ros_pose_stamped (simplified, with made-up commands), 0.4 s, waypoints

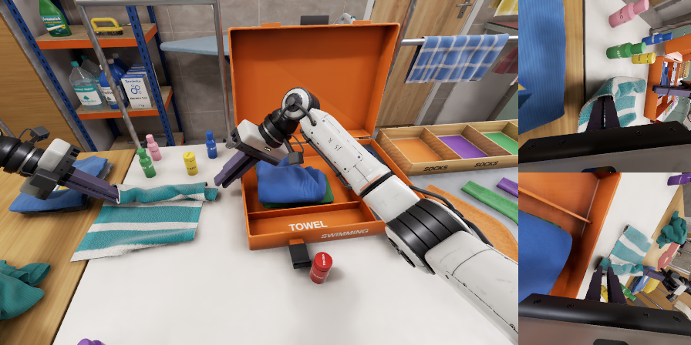R 581 45 859, 0 67 -74, -27 71 65, 12. L 575 301 833, 8 -66 -75, 20 -72 66, 4. Base. Head -5 42. Camera 153 -7 1268, 74 -7 -67, -9 -100 0
right_pose: {position: {x: 0.5814, y: 0.0455, z: 0.8595}, orientation: {x: -0.125, y: 0.924, z: 0.357, w: 0.050}}
right_gripper: {position: 0.0117}
left_pose: {position: {x: 0.5746, y: 0.3014, z: 0.8332}, orientation: {x: 0.928, y: 0.108, z: 0.000, w: 0.357}}
left_gripper: {position: 0.0036}
base: {forward: 0.0000, left: 0.0000, turn_left: 0.000}
head: {pan: -0.088, tilt: 0.734}

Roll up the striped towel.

right_pose: {position: {x: 0.5818, y: 0.0403, z: 0.8708}, orientation: {x: -0.126, y: 0.925, z: 0.356, w: 0.049}}
left_pose: {position: {x: 0.5747, y: 0.3015, z: 0.8318}, orientation: {x: 0.928, y: 0.108, z: 0.000, w: 0.357}}
left_gripper: {position: 0.0086}
base: {forward: -0.0001, left: 0.0000, turn_left: 0.000}
